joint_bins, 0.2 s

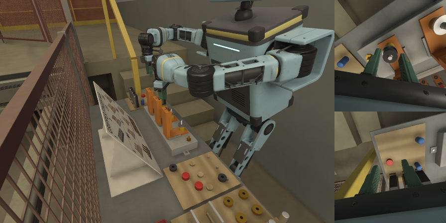R joints 117 84 -99 120 92 -91 35, 361 -425 161, -1 0 -100, -1 100 0, 47. L joints 97 -14 -89 75 81 -91 46, 378 -162 96, -1 1 -100, 68 73 0, 38. Torso joints 482. Base. Camera 683 643 546, -32 -79 -52, -92 40 -4

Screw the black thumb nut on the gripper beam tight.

128 128 128 128 128 128 128 108 123 128 133 128 122 124 217 88 128 128 128 128
